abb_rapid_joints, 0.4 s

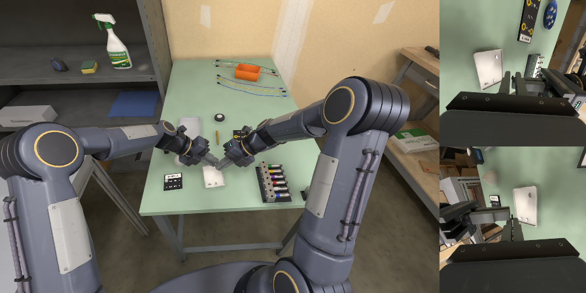R joints 3 33 -10 104 42 50 -33, 473 -128 79, 10 71 -70, -10 -69 -71, 2. L joints -13 53 9 83 26 44 -7, 498 -112 82, -10 -70 -71, -10 -70 70, 10. Torso joints 475. Base. Camera 50 -21 668, 65 -17 -74, -25 -97 0
T_ROB_R: MoveAbsJ [2.6,32.8,-9.6,104.4,41.8,50.1,-33.0], vmax, fine, tool0;
T_ROB_R: g_MoveTo 1.9;
T_ROB_L: MoveAbsJ [-13.5,53.1,9.0,83.4,25.8,44.5,-7.0], vmax, fine, tool0;
T_ROB_L: g_MoveTo 10.5;
Set_torso [475.2];
Set_base [0.0,0.0,0.0];

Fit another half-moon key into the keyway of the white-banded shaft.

T_ROB_R: MoveAbsJ [1.4,29.2,-11.6,103.7,34.0,53.4,-34.4], vmax, fine, tool0;
T_ROB_R: g_MoveTo 0.0;
T_ROB_L: MoveAbsJ [-13.2,52.7,8.8,82.8,25.6,45.6,-6.8], vmax, fine, tool0;
